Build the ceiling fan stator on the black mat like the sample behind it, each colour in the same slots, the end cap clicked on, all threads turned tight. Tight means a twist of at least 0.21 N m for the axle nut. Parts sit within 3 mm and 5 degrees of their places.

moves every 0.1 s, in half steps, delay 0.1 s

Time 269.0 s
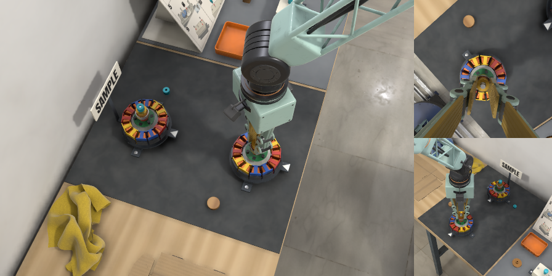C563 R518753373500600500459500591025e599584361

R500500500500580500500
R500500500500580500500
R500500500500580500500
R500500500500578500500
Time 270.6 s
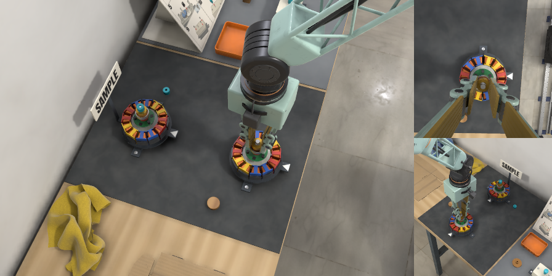C563 R518753373500600500586500449025e599584361

R500500500500584500500
R500500500500582500500
R500500500500582500500
R500500500500570500500
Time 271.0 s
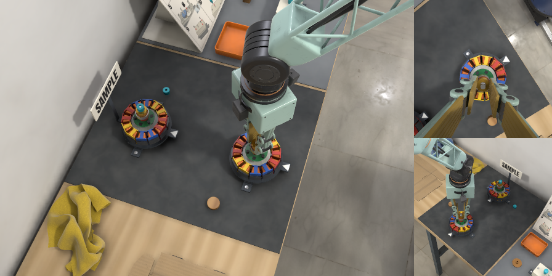C563 R518754373500600500539500408025e599584361

R500500500500538500500
R500500500500510500500
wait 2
R500500500500500500511
hold
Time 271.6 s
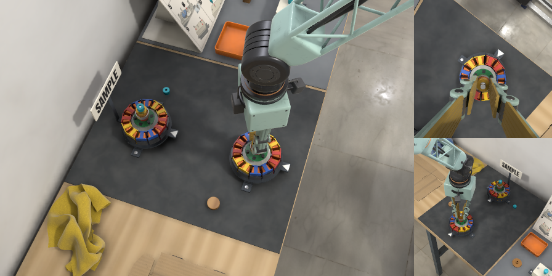C563 R518754373500600500515500401025e599584361

hold
hold
R500500500500486500500
R500500500500454500500
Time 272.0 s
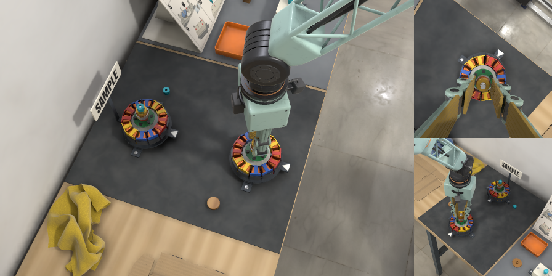C563 R518754373500600500515500401036e599584361

R500500500500428500500
R500500500500420500500
R500500500500418500500
R500500500500418500500
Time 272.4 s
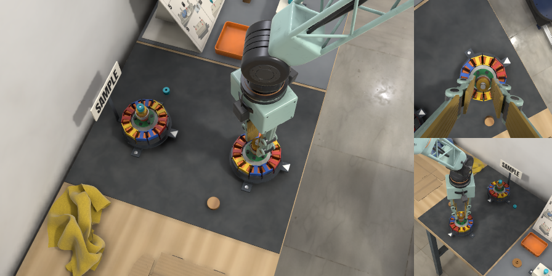C563 R518754373500600500558500418036e599584361

R500500500500418500500
R500500500500418500500
R500500500500416500500
R500500500500418500500
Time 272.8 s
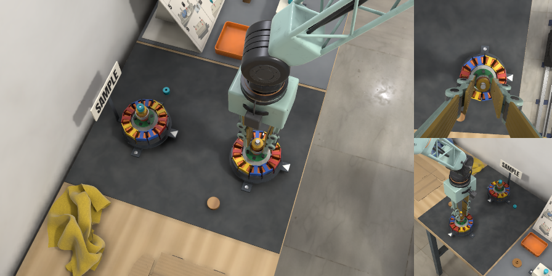C563 R518754373500600500595500468036e599584361

R500500500500418500500
R500500500500418500500
R500500500500418500500
R500500500500418500500
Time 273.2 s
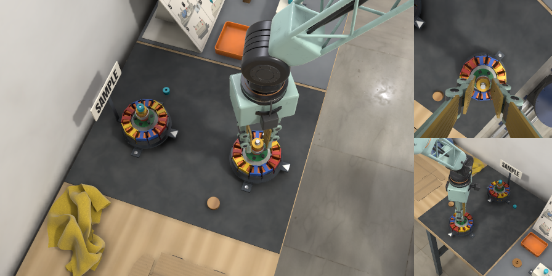C563 R518754373500600500596500529036e599584361

R500500500500420500500
R500500500500420500500
R500500500500420500500
R500500500500422500500
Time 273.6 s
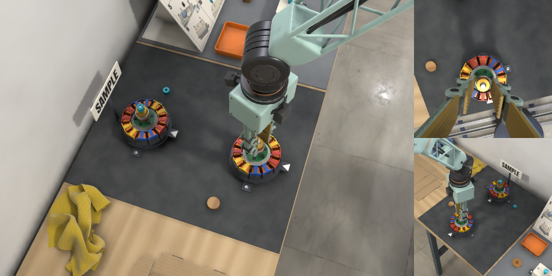C563 R518754373500600500561500579036e599584361

R500500500500422500500
R500500500500420500500
R500500500500420500500
R500500500500420500500
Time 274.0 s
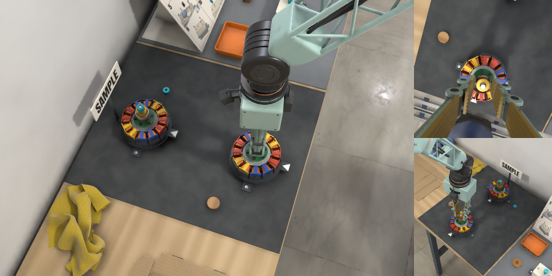C563 R518754373500600500513500599036e599584361

R500500500500422500500
R500500500500422500500
R500500500500422500500
R500500500500420500500
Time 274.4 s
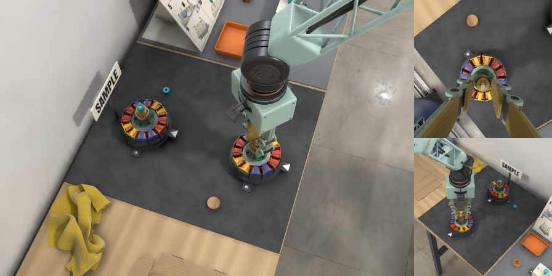C563 R518754373500600500447500585036e599584361

R500500500500420500500
R500500500500422500500
R500500500499422502500
R500500500499420502500
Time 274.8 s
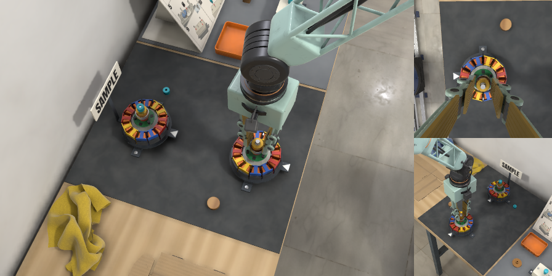C563 R518754373500600500408500540036e599584361

R500500500500420500500
R500500500500422500500
R500500500500422500500
R500498500500420500500
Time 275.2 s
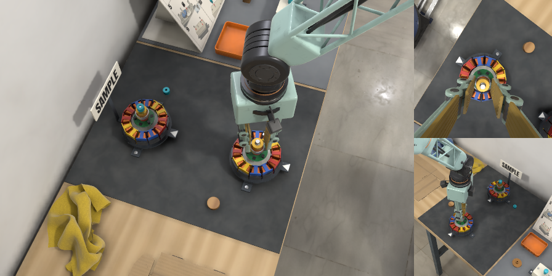C563 R518754373500600500402500481036e599584361

R500500500500420500500
R500500500500420500500
R500500500500436500500
R500500500500468500500
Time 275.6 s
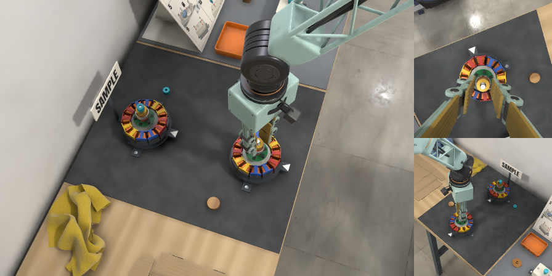C563 R518753373500600500431500428036e599584361

hold
hold
hold
R500500500500502500480
hold
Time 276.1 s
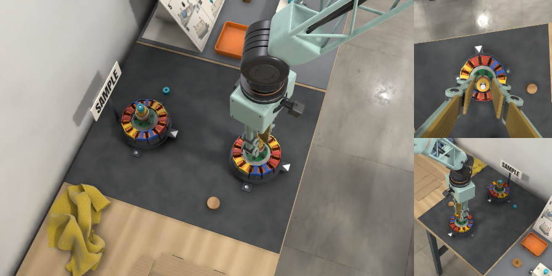C563 R518753373500600500441500419036e599584361

hold
hold
hold
hold
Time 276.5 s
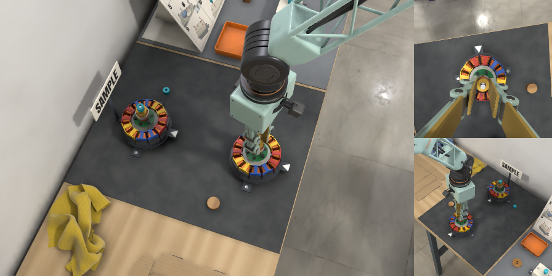C563 R518753373500600500441500419025e599584361

R500500500500514500500
R500500500500546500500
R500500500500572500500
R500500500500580500500
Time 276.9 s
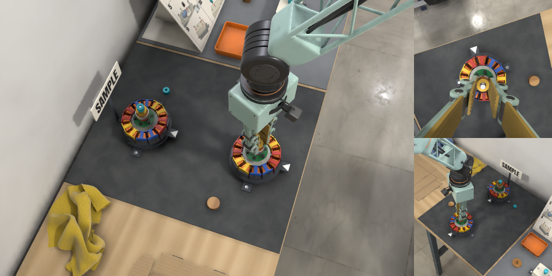C563 R518753373500600500424500435025e599584361

R500500500500578500500
R500500500500578500500
R500500500500580500500
R500500500500580500500
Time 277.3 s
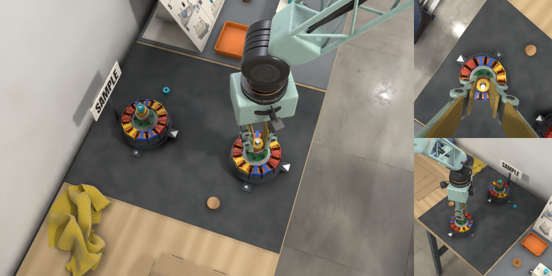C563 R518753373500600500401500490025e599584361

R500500500500578500500
R500500500500580500500
R500500500500580500500
R500500500500578500500
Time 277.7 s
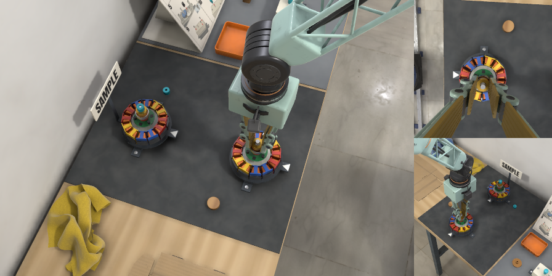C563 R518754373500600500412500548025e599584361

R500500500500580500500
R500500500500580500500
R500500500500578500500
R500500500500580500500
